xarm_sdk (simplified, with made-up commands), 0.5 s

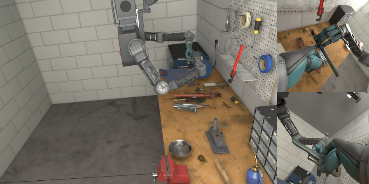R 516 -58 385, 9 90 -43, 5 43 90, 30, tips 14 20 124, 20 65 126, 4 65 125, -12 67 120. L 449 -4 382, -80 -33 -50, -60 53 61, 0, tips 25 -84 87, 31 -144 96, 5 -40 64, -10 -37 59. Camera -38 -1742 1061, 3 88 -48, 99 -9 -11
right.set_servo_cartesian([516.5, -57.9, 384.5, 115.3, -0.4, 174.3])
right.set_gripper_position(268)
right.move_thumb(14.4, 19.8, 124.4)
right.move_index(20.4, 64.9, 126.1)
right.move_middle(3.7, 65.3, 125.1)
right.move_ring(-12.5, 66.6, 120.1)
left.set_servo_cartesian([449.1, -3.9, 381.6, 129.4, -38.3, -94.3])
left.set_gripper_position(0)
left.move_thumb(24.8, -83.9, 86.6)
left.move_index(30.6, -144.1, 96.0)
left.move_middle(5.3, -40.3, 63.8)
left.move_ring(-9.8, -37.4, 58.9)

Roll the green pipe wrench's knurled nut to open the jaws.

right.set_servo_cartesian([514.4, -113.9, 340.8, 122.1, -0.6, 174.2])
right.set_gripper_position(140)
right.move_thumb(17.2, 51.7, 114.6)
right.move_index(20.5, 48.0, 119.8)
right.move_middle(4.0, 61.0, 123.7)
right.move_ring(-12.2, 61.3, 118.8)
left.set_servo_cartesian([452.5, 25.6, 360.7, 130.7, -39.0, -95.6])
left.move_thumb(25.1, -84.2, 86.5)
left.move_index(27.2, -142.8, 97.4)
left.move_middle(5.3, -39.9, 63.7)
left.move_ring(-10.3, -37.2, 59.4)
